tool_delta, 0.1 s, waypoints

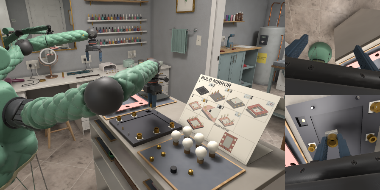R 47 440 1041, 0 100 0, 56 0 -83, 24. L -406 303 1682, 0 100 0, 94 0 -34, 110. Base. Camera 552, -1 35 94, 100 2 0

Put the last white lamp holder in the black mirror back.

R511475501500501495491 L500500500500500500500 B500501500
